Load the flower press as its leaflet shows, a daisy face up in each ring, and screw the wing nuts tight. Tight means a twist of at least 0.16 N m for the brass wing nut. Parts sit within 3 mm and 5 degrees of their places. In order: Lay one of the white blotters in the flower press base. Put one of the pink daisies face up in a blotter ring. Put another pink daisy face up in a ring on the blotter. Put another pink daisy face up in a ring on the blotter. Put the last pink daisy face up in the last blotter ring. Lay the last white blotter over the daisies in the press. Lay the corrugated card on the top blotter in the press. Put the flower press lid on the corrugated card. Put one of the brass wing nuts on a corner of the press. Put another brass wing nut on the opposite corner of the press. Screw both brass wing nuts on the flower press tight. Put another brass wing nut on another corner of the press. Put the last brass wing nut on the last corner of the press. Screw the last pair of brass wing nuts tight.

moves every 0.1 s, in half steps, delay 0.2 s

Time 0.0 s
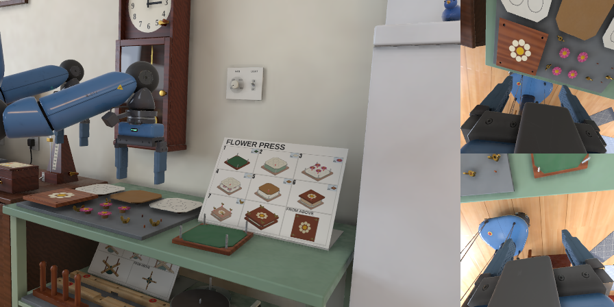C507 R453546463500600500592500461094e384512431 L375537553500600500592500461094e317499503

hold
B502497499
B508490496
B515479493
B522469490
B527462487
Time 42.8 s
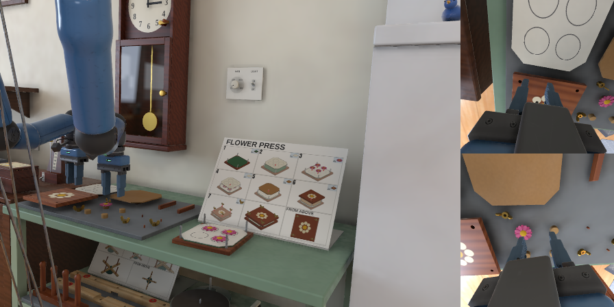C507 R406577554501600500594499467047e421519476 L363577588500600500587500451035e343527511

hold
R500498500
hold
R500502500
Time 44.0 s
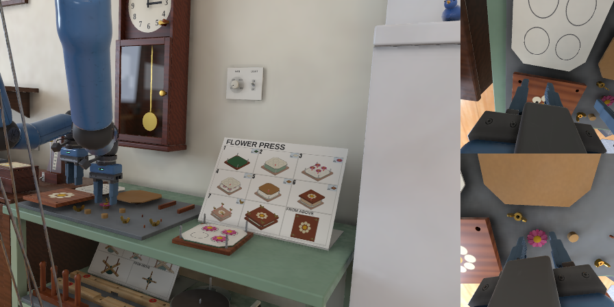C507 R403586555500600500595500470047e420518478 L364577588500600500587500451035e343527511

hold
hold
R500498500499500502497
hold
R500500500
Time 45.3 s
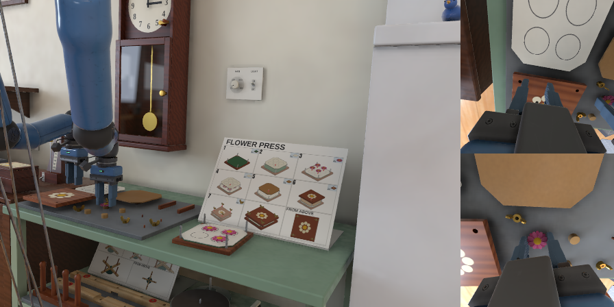C507 R403587555500600500595500470038e421518478 L364577588500600500587500451035e343527511

hold
R500500500500500500497
hold
R500496500
R500490500500500500497
R504476498
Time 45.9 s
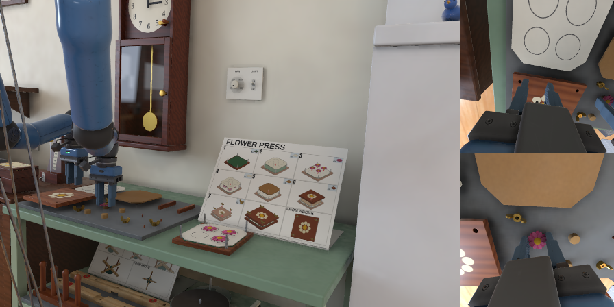C507 R403587555500600500595500470035e420518478 L364577588500600500587500451035e343527511

R510458493
R525456481
R545470467500500500497
R565484454500498500500
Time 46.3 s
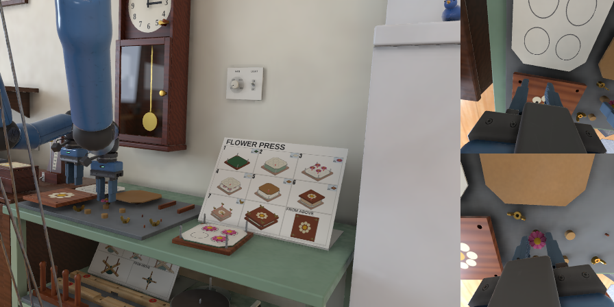C507 R404581555500600500595500470034e421519476 L363577588500600500587500451035e343527511

R577494448
R581500443498498499500
R581502443498498499500
R581500443500498500500
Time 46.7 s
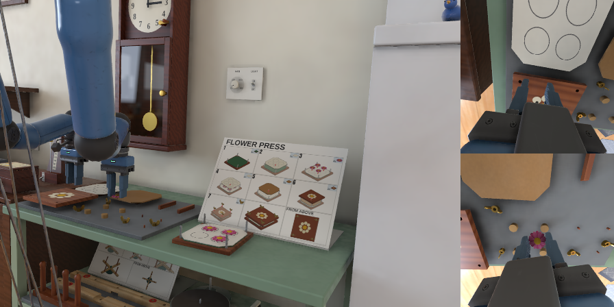C507 R417577546500600501596501471033e427524466 L364577588500600500587500451035e343527511

R581500443500498500500
R581500443498498499500
R581500443498498499500
R581500443498496499500
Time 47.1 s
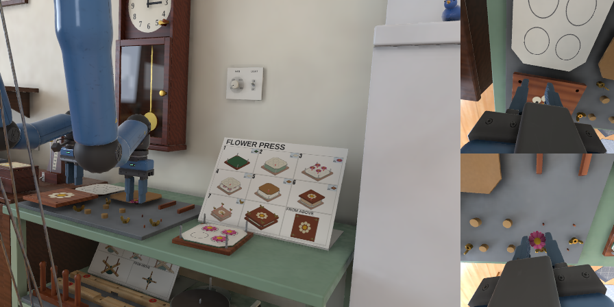C507 R435577533499600501596501472033e432529453 L364577588500600500587500451035e343527511

R581502443
R581502443
R581500443501498498500
R580498445
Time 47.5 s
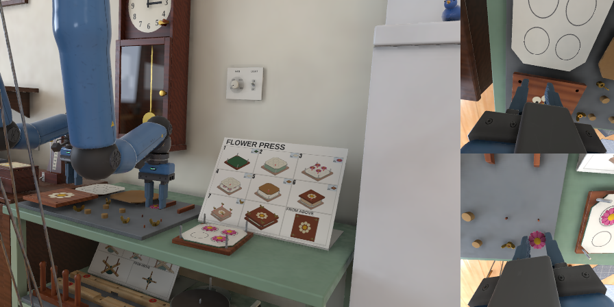C507 R453577520499600500597501474033e434530444 L364577588500600500587500451035e343527511

R581500443498498499500
R580500445
R577502448498498499500
R565500457
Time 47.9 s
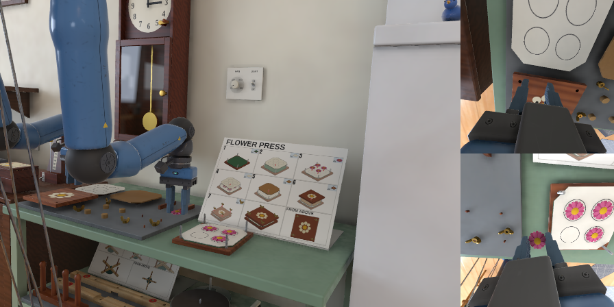C507 R471577508499600501597501476033e434531438 L364577588500600500587500451035e343527511

R546500469498498499500
R525500484
R509500494
hold
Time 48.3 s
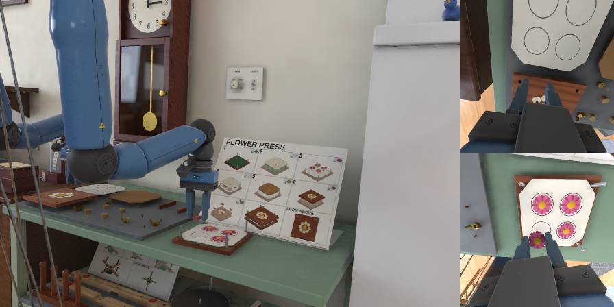C507 R486577497499600500597501477033e435531437 L364577588500600500587500451035e343527511

hold
R500506500
R500516500
R498526499
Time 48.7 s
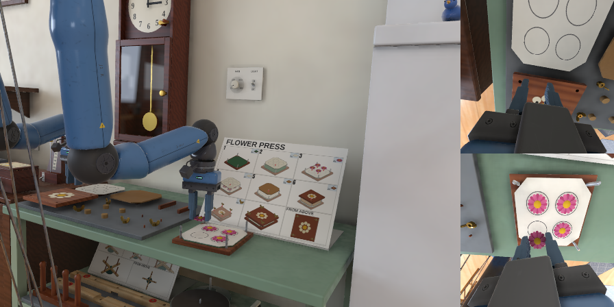C507 R486577497500600500597500477033e435531438 L363577588500600500587500451035e343527511

R499532502
R499534502
R500530500
R498522499
